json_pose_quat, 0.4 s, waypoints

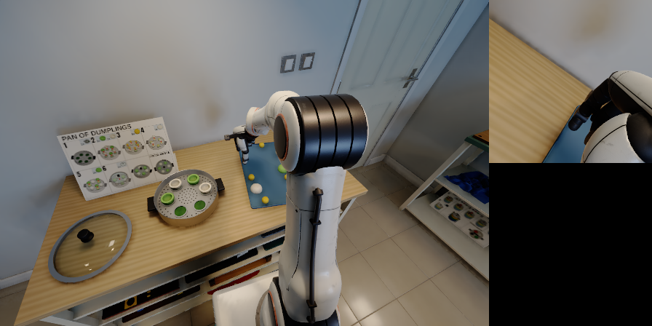R 688 -52 132, 0 0 -100, 100 4 0, 48, tips 22 19 176, 21 113 178, 9 62 106, -14 57 94, -31 55 84. Base. Camera 20 133 748, 69 -20 -70, -29 -96 0
{"arm": {"position": [0.688, -0.052, 0.132], "rotation": [0.000, -0.693, -0.721, -0.002], "gripper": 0.048, "thumb": [0.022, 0.019, 0.176], "index": [0.021, 0.113, 0.178], "middle": [0.009, 0.062, 0.106], "ring": [-0.014, 0.057, 0.094], "little": [-0.031, 0.055, 0.084]}, "base": [0.000, 0.000, 0.000]}

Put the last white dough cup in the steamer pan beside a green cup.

{"arm": {"position": [0.729, -0.196, 0.126], "rotation": [0.000, -0.698, -0.716, 0.001], "index": [0.021, 0.114, 0.178], "middle": [0.009, 0.062, 0.105], "little": [-0.030, 0.055, 0.084]}}
